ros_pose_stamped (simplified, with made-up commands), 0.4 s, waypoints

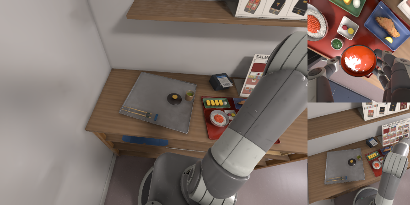R 484 -359 130, 0 1 -100, 61 -79 -1, 98, tips 0 -62 176, 30 51 178, 0 59 178, -30 51 178. Base. Camera 12 169 766, 56 11 -82, 19 -98 0
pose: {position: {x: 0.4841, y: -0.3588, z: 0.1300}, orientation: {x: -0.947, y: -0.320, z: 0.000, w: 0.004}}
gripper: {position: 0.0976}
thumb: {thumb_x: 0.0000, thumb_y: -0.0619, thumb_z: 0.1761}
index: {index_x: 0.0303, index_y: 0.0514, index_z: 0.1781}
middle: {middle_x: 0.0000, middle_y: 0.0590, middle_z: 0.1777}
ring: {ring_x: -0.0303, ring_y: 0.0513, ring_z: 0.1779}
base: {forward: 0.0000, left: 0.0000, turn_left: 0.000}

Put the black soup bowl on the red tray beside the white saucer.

pose: {position: {x: 0.4840, y: -0.3717, z: 0.0968}, orientation: {x: -0.948, y: -0.317, z: -0.001, w: -0.001}}
gripper: {position: 0.0828}
thumb: {thumb_x: 0.0000, thumb_y: -0.0455, thumb_z: 0.1757}
index: {index_x: 0.0303, index_y: 0.0458, index_z: 0.1775}
middle: {middle_x: 0.0000, middle_y: 0.0415, middle_z: 0.1769}
ring: {ring_x: -0.0303, ring_y: 0.0449, ring_z: 0.1774}
